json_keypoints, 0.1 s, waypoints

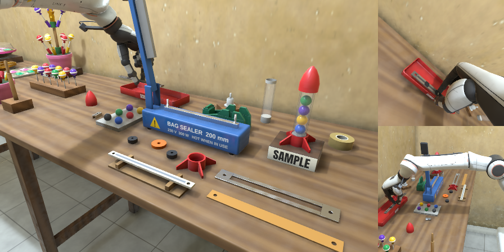R 807 37 88, -5 -21 -98, 99 -15 -2, 0, tips 22 52 177, 23 83 178, 9 62 93, -13 58 84, -29 55 77. Base. Camera 59 -600 344, 79 45 -42, 49 -87 0
{"arm": {"points": [813.3, 62.8, 205.4, 797.2, 38.7, 88.6, 816.9, 35.6, 88.2], "thumb": [21.5, 51.8, 176.5], "index": [22.8, 83.5, 178.0], "middle": [9.4, 62.3, 92.9], "ring": [-13.5, 57.6, 83.7], "little": [-29.1, 54.7, 76.8]}, "base": [0.0, 0.0, 0.000]}

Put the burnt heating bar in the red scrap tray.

{"arm": {"points": [865.5, 52.7, 179.4, 851.9, 29.0, 62.1, 871.6, 25.8, 62.1], "thumb": [23.4, 67.4, 171.6], "index": [24.8, 69.7, 173.5], "middle": [9.3, 62.4, 93.6], "ring": [-13.8, 58.0, 83.0], "little": [-28.2, 54.6, 77.2]}, "base": [0.1, 0.2, 0.000]}
